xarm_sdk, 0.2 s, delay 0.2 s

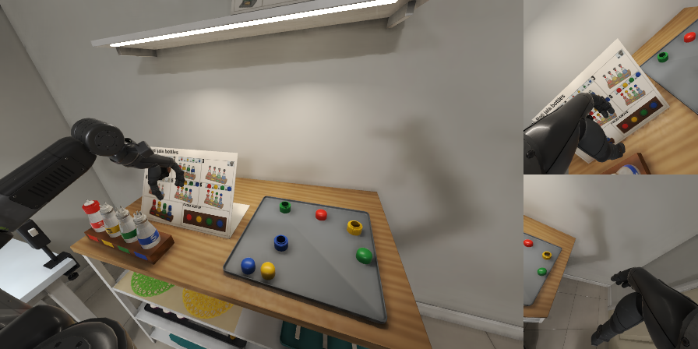R 447 -157 408, 0 0 -100, 100 0 0, 96, tips 15 -12 123, 21 106 124, 4 106 125, -13 107 122, -28 104 102. L 300 594 217, 0 1 -100, -96 -29 0, 59, tips 16 -10 124, 24 -84 125, 6 -83 125, -10 -40 66, -21 -39 59. Base. Camera 121 61 512, 65 58 -49, 63 -77 -7
right.set_servo_cartesian([447.0, -157.1, 408.2, 179.9, 0.1, 89.9])
right.set_gripper_position(850)
right.move_thumb(15.0, -12.1, 123.1)
right.move_index(21.1, 105.7, 124.2)
right.move_middle(4.0, 106.3, 125.3)
right.move_ring(-12.5, 106.7, 121.6)
right.move_little(-28.1, 104.4, 102.2)
left.set_servo_cartesian([299.6, 594.1, 217.2, 179.9, 0.6, -72.9])
left.set_gripper_position(519)
left.move_thumb(15.6, -9.9, 124.2)
left.move_index(23.7, -83.7, 125.4)
left.move_middle(6.0, -83.2, 124.9)
left.move_ring(-9.8, -40.0, 66.1)
left.move_little(-21.2, -39.3, 59.2)
base.move(0.0, 0.0, 0.0)

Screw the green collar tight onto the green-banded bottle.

right.set_servo_cartesian([446.8, -157.2, 408.2, 179.8, 0.0, 89.9])
right.move_thumb(14.9, -12.0, 123.1)
left.set_servo_cartesian([356.4, 499.8, 211.7, 180.0, 0.0, -81.7])
left.move_thumb(15.7, -9.7, 124.2)
left.move_index(23.6, -83.6, 125.5)
left.move_middle(6.2, -82.8, 124.8)
left.move_ring(-9.8, -39.9, 66.2)
left.move_little(-20.9, -39.4, 59.2)
base.move(0.1, 0.0, 0.0)
